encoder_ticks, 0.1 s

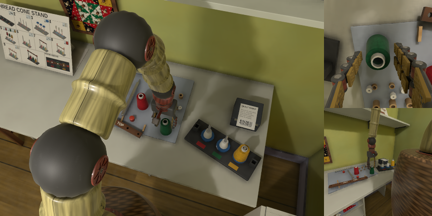R joints 27 30 41 91 2 17 -2, 482 -228 910, 0 1 -100, 45 89 1, 60. Torso joints 412. Base. Camera -16 -197 1931, 49 -2 -87, -13 -99 -4
2358,2386,2520,3085,2067,2245,2024,60,412,0,0,2048

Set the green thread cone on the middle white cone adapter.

2358,2387,2520,3085,2068,2246,2023,20,412,0,0,2048
